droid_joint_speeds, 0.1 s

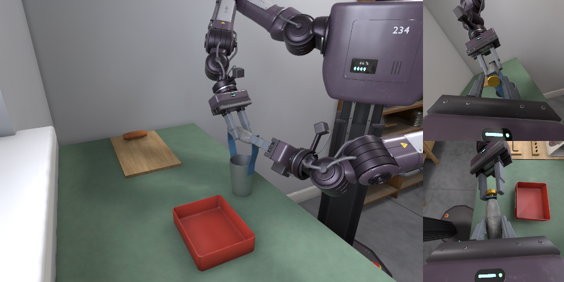R joints 30 121 -52 133 -26 26 -115, 357 -311 973, 30 51 -80, 86 -50 1, 32. L joints 61 4 -84 65 -33 53 7, 393 -248 972, -51 -86 -1, -72 43 -54, 39. Torso joints 718. Base. Camera 1036 -80 1268, -82 -40 -41, -43 90 -1

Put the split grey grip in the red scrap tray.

[0.00, 0.00, 0.00, 0.00, 0.00, 0.00, 0.00, 1.00, 0.20, 0.07, -0.42, 0.12, 0.73, 0.10, -1.46, 0.64, 0.000, 0.000, 0.000, 0.00]
